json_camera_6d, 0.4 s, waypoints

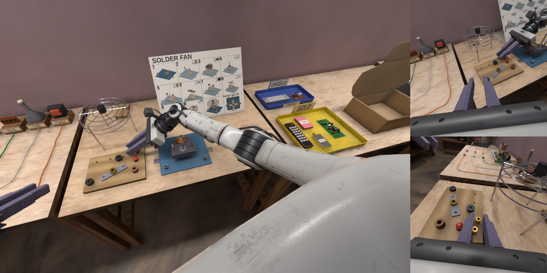R -300 48 670, -81 51 29, -22 -73 65, 23. L -439 140 439, 3 -22 97, 100 3 -3, 24. Base. Head -30 48. Camera 565, 0 -67 -74
{"right": {"position": [-0.300, 0.048, 0.670], "rotation": [-0.542, -0.467, -0.698, -0.216, -0.726, 0.653], "gripper": 0.023}, "left": {"position": [-0.439, 0.140, 0.439], "rotation": [0.024, -0.975, -0.223, 0.999, 0.031, -0.029], "gripper": 0.024}, "base": [0.000, 0.000, 0.000], "head": [-0.524, 0.837]}

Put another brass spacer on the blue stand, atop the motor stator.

{"right": {"position": [-0.300, 0.048, 0.670], "rotation": [-0.542, -0.467, -0.698, -0.216, -0.726, 0.653], "gripper": 0.009}, "left": {"position": [-0.439, 0.140, 0.438], "rotation": [0.024, -0.975, -0.223, 0.999, 0.031, -0.029], "gripper": 0.024}, "base": [0.000, 0.000, 0.000], "head": [-0.524, 0.837]}
